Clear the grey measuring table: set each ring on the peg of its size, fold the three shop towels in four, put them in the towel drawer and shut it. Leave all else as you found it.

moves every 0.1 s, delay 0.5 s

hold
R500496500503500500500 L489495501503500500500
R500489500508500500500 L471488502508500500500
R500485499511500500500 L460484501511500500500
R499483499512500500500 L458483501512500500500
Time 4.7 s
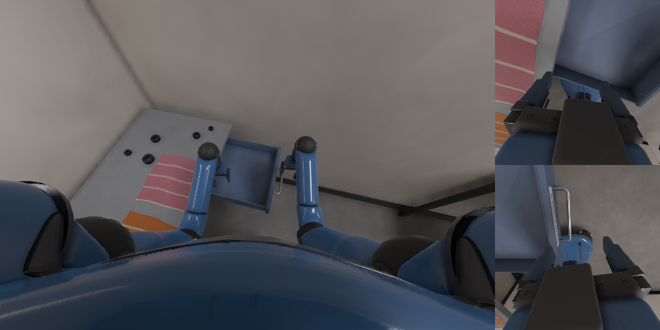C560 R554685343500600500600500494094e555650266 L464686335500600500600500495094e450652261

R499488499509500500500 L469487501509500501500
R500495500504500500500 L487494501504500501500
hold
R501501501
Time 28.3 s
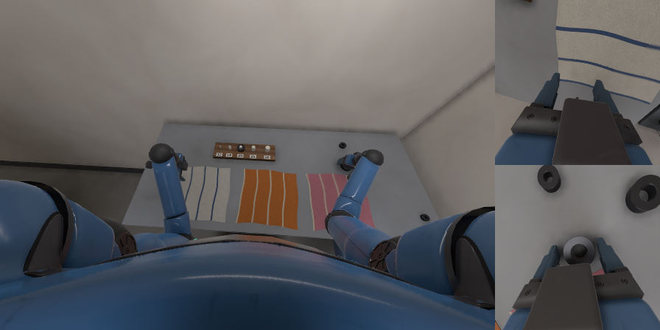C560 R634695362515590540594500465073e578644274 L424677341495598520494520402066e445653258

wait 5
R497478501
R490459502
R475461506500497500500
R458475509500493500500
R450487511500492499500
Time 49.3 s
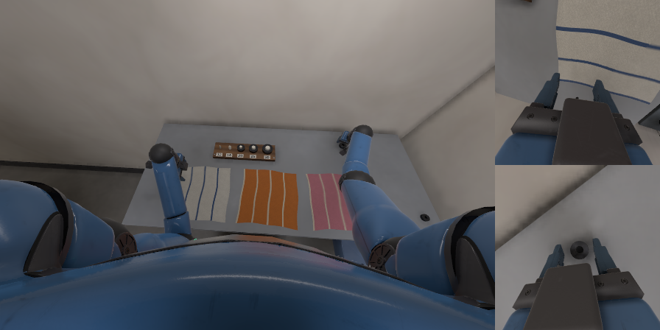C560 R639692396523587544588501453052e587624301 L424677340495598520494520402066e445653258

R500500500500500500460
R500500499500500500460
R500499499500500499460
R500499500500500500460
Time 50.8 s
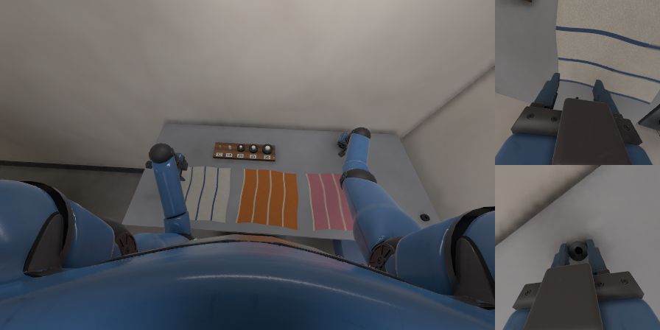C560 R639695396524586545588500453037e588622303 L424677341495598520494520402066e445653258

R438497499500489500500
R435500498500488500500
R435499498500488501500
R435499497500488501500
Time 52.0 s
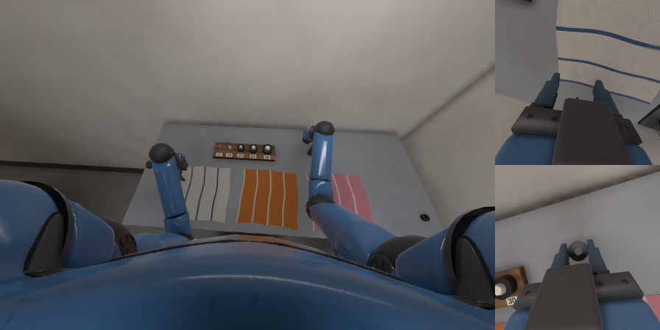C560 R579681394507587549599499487037e562642287 L424677341495598520494520402066e445653258

R436500497500488501500
R436499497500489501500
R436499497500489500500
R439499497501489500500
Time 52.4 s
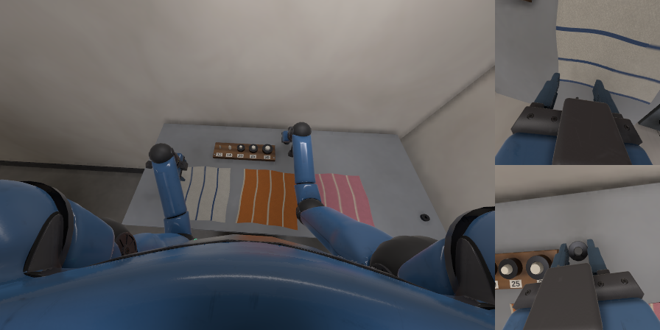C560 R550681392498587550600499505037e554643284 L424677341495598520494520402066e445653258

R442499496500490501500
R447499496500490501500
R451500497500491500500
R458500498500493500500
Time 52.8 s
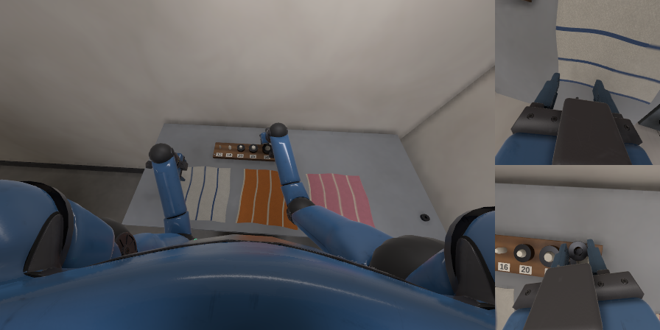C560 R522681391489587548598500522037e545642285 L424677340495598520494520402066e445653258

R465499498500494500500
R469500497500494500500
R471500498500495501500
R482500499500497501500
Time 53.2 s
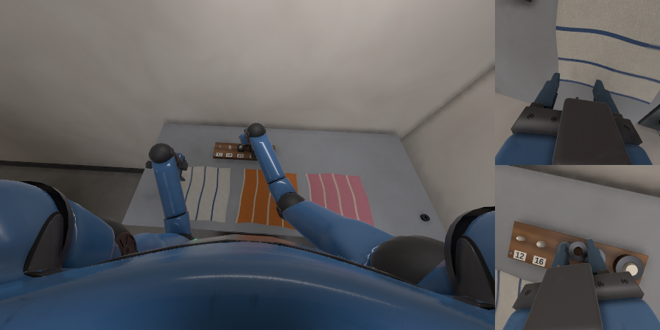C560 R496681389481587546593500537037e537639288 L424677341495598520494520402066e445653258

hold
hold
hold
hold
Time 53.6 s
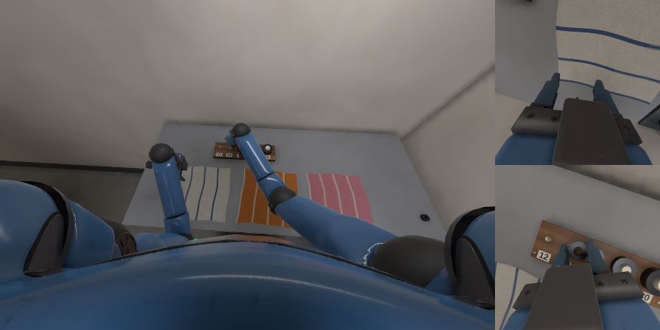C560 R479681388477587544589500546037e529635292 L424677340495598520494520402066e445653258

hold
hold
R501503499
R501507499
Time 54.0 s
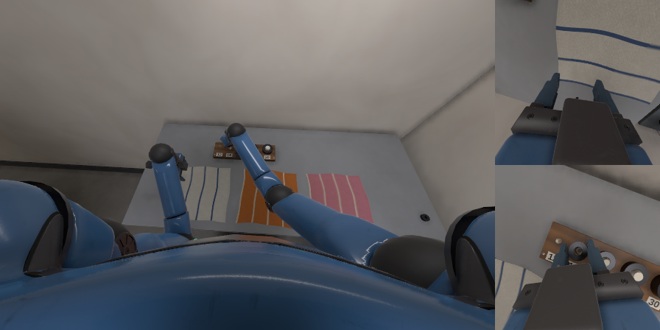C560 R474681388475587544587500549037e528633293 L424677340495598520494520402066e445653258

R501509499
R501509499
R500510499
R500510500
R500510500
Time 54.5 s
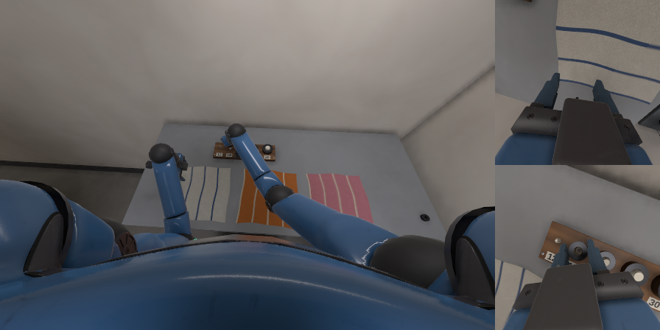C560 R475683388475587544587500549037e528633293 L424677340495598520494520402066e445653258

R500509500
R500505500
hold
hold
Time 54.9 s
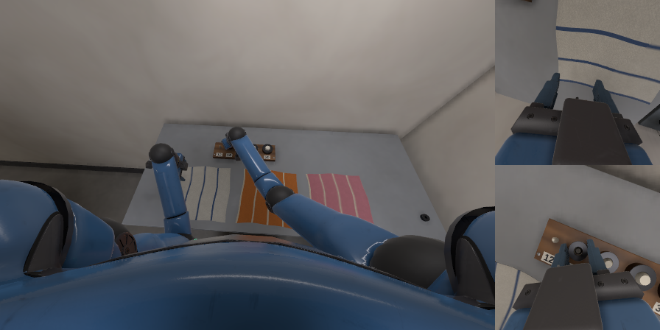C560 R475687388475587544587500549037e528634292 L424677341495598520494520402066e445653258

R500501499500500500510
R500501499500500500509
hold
hold
hold
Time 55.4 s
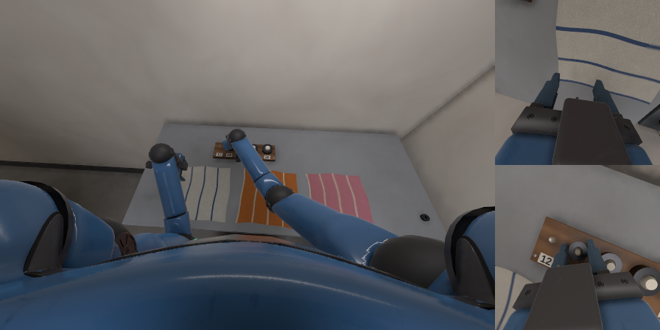C560 R475690388475587544587500549037e528633293 L424677341495598520494520402066e445653258

hold
R502487500
R505466498
R517461493500503500512
R535476486500508500500
R550491480500512500500
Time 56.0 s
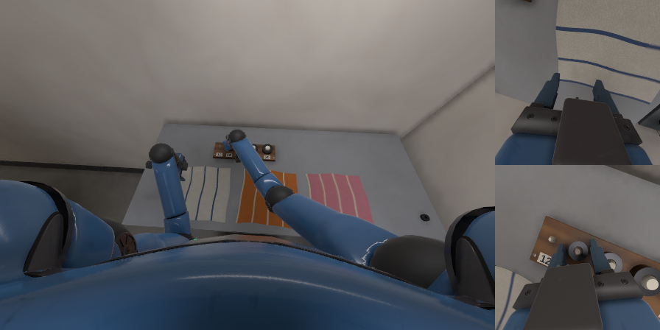C560 R475690388475587544587500549046e528634292 L424677341495598520494520402066e445653258

R559498477500513500500
R563500476500514499500
R563501475500514499500
R563501475500514500500
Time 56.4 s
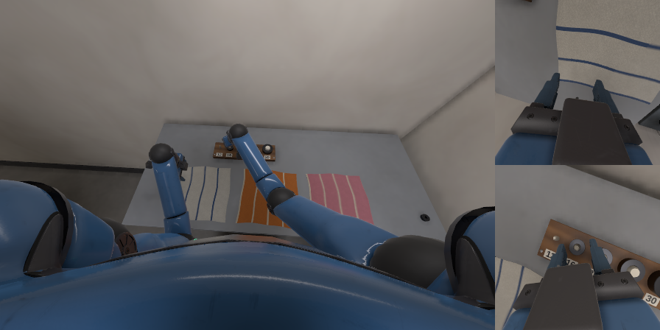C560 R478679386476586544588500547046e530636290 L424677340495598520494520402066e445653258

R564502474499515500500
R564502474499515499500
R564501474500514499500
R564501474500514500500
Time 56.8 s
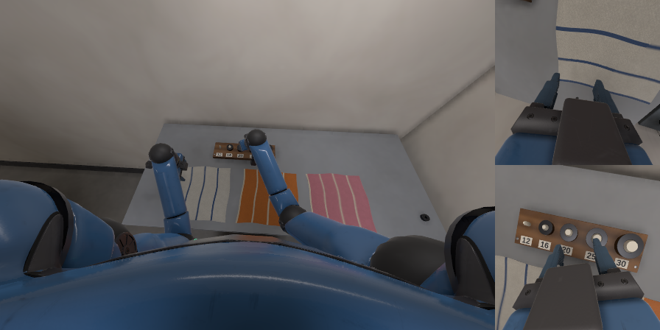C560 R502677377485586548596500530058e541645277 L424677341495598520494520402066e445653258

R565501474500515500500
R564501474500515499500
R564501473500514499500
R564501473500514499500
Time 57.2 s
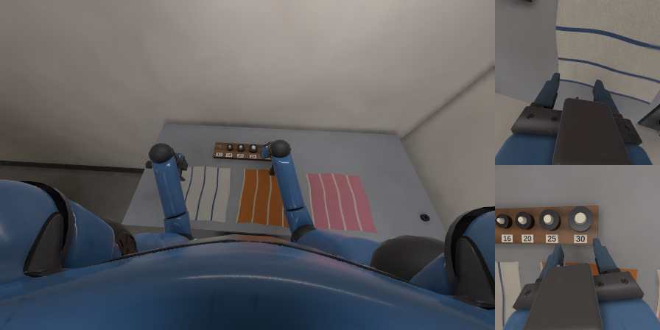C560 R530677366495587550600500509058e550651263 L424677341495598520494520402066e445653258

R564501474499515499500
R564501474499515499500
R564501473500514499500
R564501472500515499500
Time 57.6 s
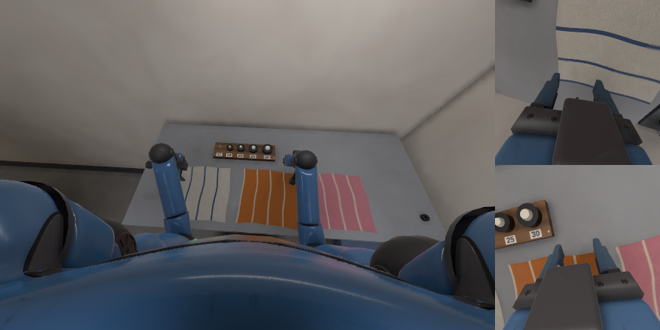C560 R558677354506586550599501487058e555653250 L424677341495598520494520402066e445653258

R564501472500515499500
R564501473500514500500
R565501473499515500500
R564501473499515499500
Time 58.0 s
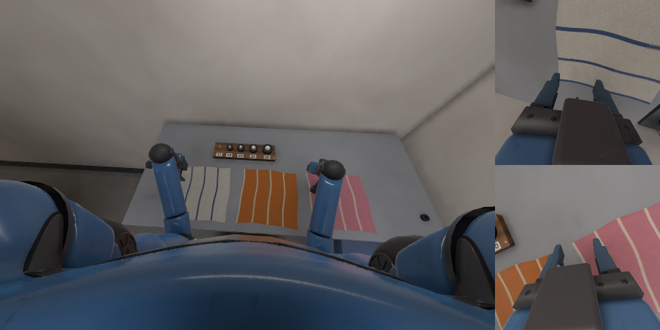C560 R585678343516587547594500467058e555653243 L424677341495598520494520402066e445653258

R564500472499515499500
R564500472500515499500
R564501472500514499500
R564501471499514499500
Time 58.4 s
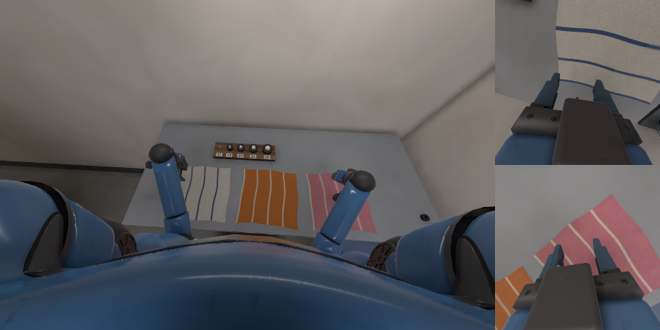C560 R613678331525586543585501448058e555653243 L424677341495598520494520402066e445653258

R564500472499515499500
R561500473500514500500
R557500474500513500500
R555502475500513499500
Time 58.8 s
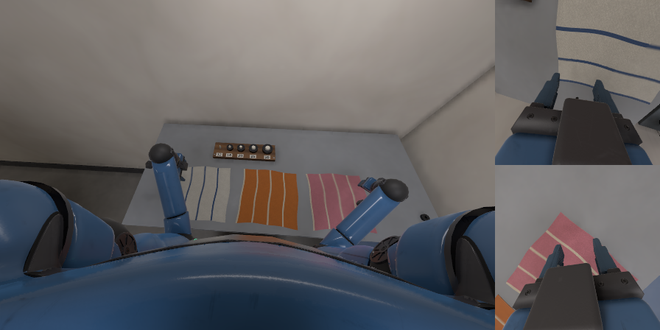C560 R641678319534587536572501430058e562653249 L424677341495598520494520402066e445653258

R552505476500512499500
R551510477499512499500
R550514477499511500500
R538512483500508500500
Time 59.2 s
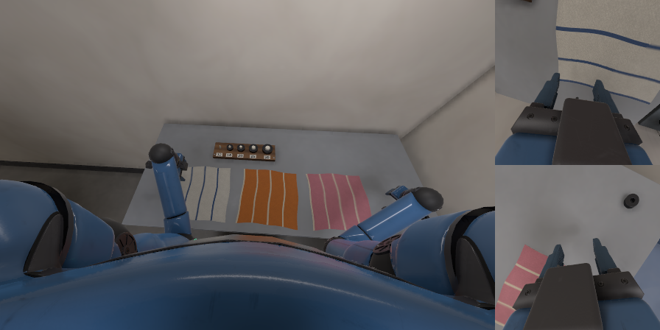C560 R668679307541587528556501417058e576650254 L424677341495598520494520402066e445653258

R518506491500504499500
R504501497
hold
hold
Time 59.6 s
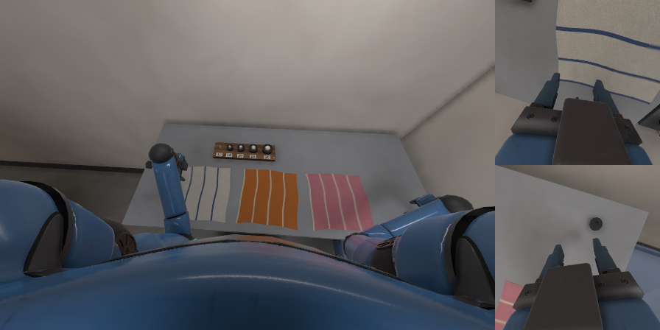C560 R691681297546587520540500408058e591645257 L424677341495598520494520402066e445653258

hold
hold
hold
hold
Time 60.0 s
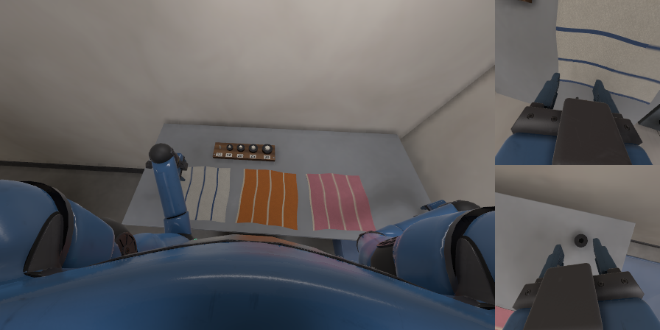C560 R701685293547587517534500406058e597641257 L423677341495598520494520402066e444653258

hold
R508510500
R515520500500501500488
R513519500
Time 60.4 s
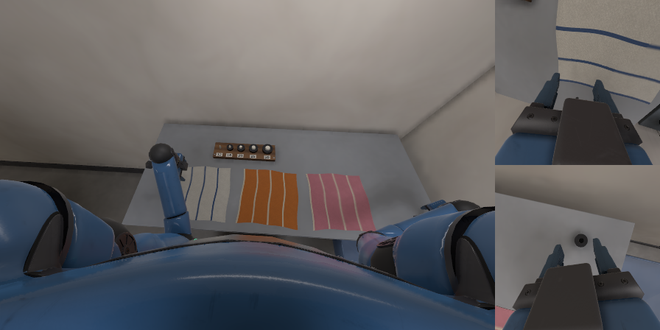C560 R701685293547586517533500406058e598641257 L424677341495598520494520402066e445653258

R507515500500500500500
R502511500
R499508500
R499504500
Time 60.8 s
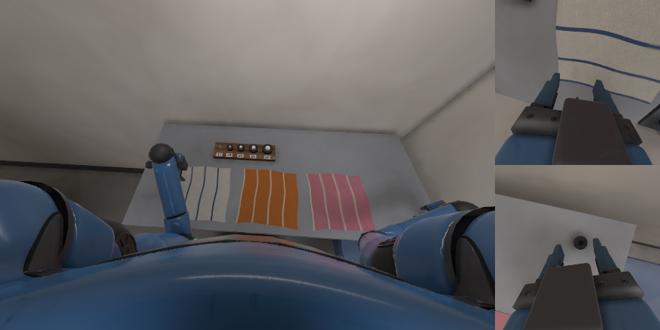C560 R704688293547586517533500406058e599640258 L424677341495598520494520402066e445653258

hold
hold
R500500500500500500460
R500500500500500500460
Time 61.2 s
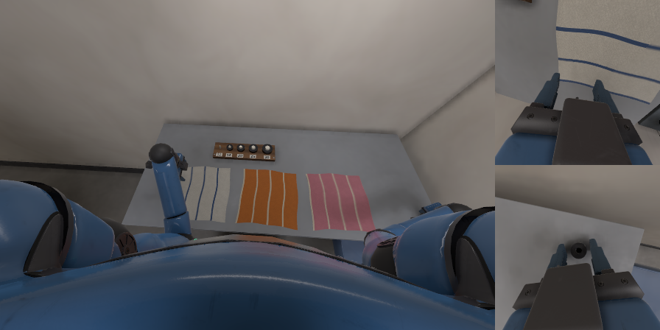C560 R706694293547587516533500406046e602638258 L423677341495598520494520402066e445653258

R500500500500500500460
R500499500500500500462
hold
hold
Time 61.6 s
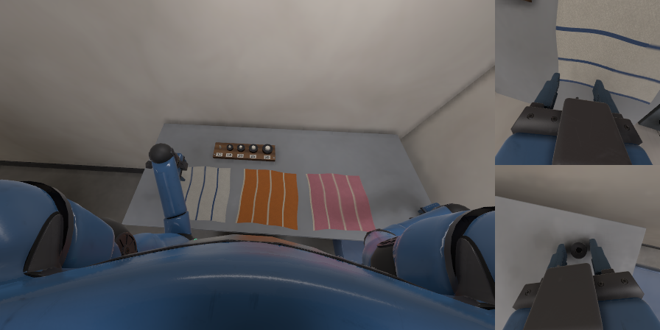C560 R706695293547587516533500406046e602638258 L424677341495598520494520402066e445653258

hold
hold
hold
hold
R496478501
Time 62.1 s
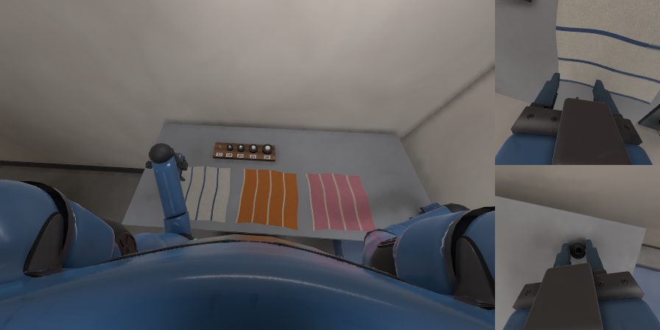C560 R706695293547587516533500406031e602638258 L424677341495598520494520402066e445653258

R489458504500499500500
R473464511500494500500
R457480518500490500500
R445492523500488500500
R439497526500486501500
R437500526500486501500
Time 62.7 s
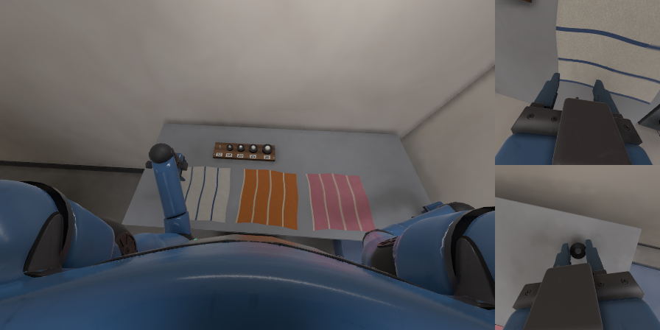C560 R704688293548586517533500406031e601639258 L423677340495598520494520402066e444653258

R437501526500486500500
R437501526500486500500
R436500526501486501500
R436500526501486501500
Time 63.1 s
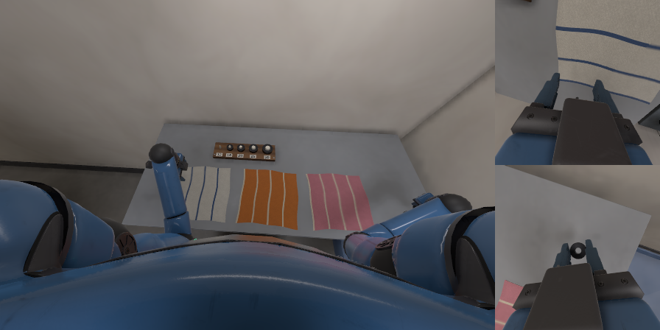C560 R685680302545586523547500412031e589645257 L424677341495598520494520402066e445653258

R436500526500486500500
R437500526500486500500
R437501526500486501500
R436501525500486501500
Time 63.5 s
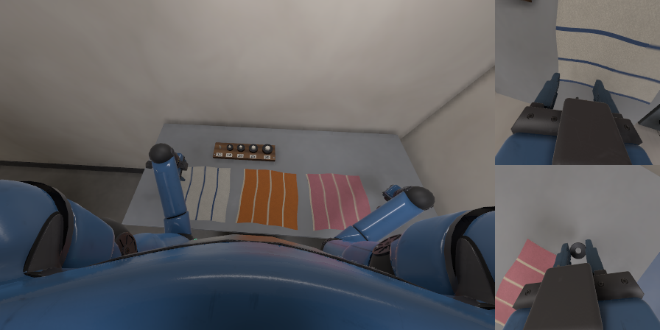C560 R658681313539586532564499423031e572651253 L424677341495598520494520402066e445653258

R436500525501486501500
R436500526501486501500
R436500525500486501500
R436500525500486501500
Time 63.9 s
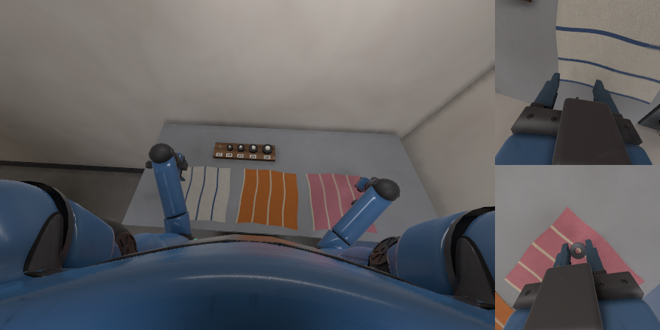C560 R630681324532586539579499438031e559653247 L424677341495598520494520402066e445653258

R436500525500486501500
R435500525500486501500
R436500525501486501500
R436500525501486500500
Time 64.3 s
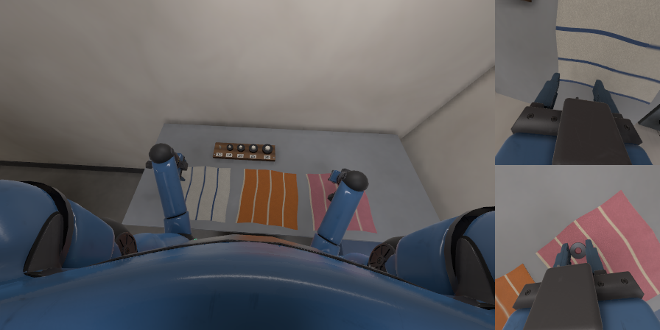C560 R602681335523587545589499455031e554653241 L424677341495598520494520402066e445653258

R435499525500486501500
R435499525500486501500
R436500525500486501500
R436500524500486501500
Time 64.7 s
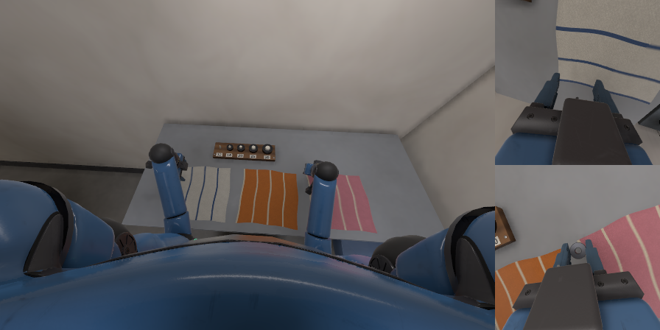C560 R574681346513587548597500474031e555653242 L424677341495598520494520402066e445653258

R435499524500486501500
R435499524500486500500
R436499524500486500500
R436499524500486501500
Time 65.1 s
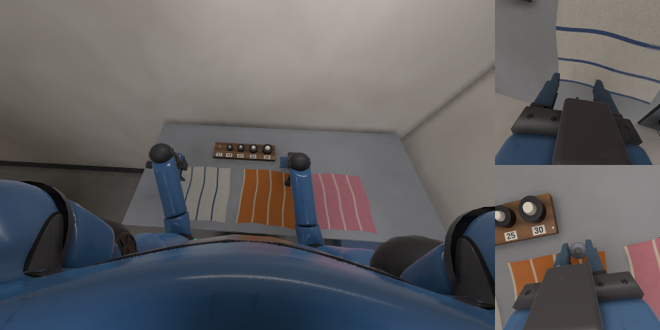C560 R546681357503587550600499495031e554653250 L424677341495598520494520402066e445653258

R436499524500486501500
R437499523500487501500
R440499521501487501500
R444499520501488501500
